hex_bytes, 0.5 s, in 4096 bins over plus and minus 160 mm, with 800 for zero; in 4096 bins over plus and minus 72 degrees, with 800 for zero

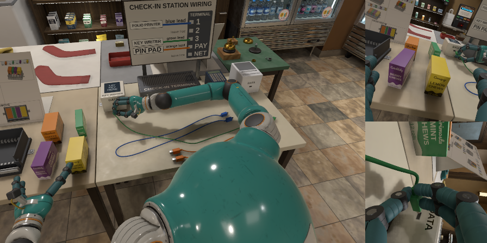R -287 657 801, -96 27 9, -28 -96 -3, 4, tips 0 -26 150, 12 -7 136, -12 -3 139. L -390 582 397, -23 11 97, 94 -21 25, 126, tips 0 75 145, 12 -74 147, -12 -74 147. Base. Camera 721, 2 67 74, 100 -3 0

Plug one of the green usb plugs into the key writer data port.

70E7F188E7E577B82CFFF800800800800800800800800800800800800800800800000800800800800800800800800800800800800
